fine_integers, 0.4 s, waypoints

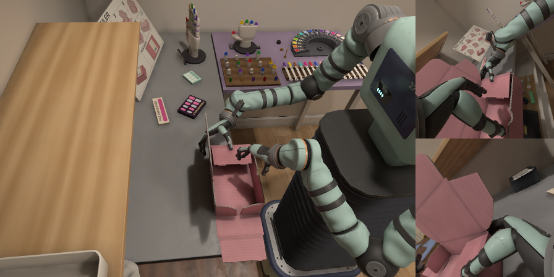R 492 -98 61, 0 98 -22, 99 -3 -16, 75, tips 17 -7 103, 18 81 105, 4 81 105. L 398 -4 106, 10 -7 -99, -71 70 -12, 70, tips 13 2 105, 18 -80 107, 3 -82 105. Base. Camera 625 476 837, -11 -62 -77, -99 11 5
49240,-9813,6077,-14506,-12360,-9843,7462,1664,-661,10268,1785,8054,10544,359,8067,10510,39765,-397,10598,-11866,28288,-1596,7000,1317,160,10481,1789,-7977,10694,310,-8224,10509,0,0,0

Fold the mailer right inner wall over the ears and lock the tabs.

49218,-9811,5781,-14502,-12424,-9847,7173,943,-261,10270,1779,8076,10540,361,8077,10509,40055,-3499,10714,-8002,29493,-2247,6862,1313,74,10450,1756,-8260,10555,308,-8010,10510,2,3,1
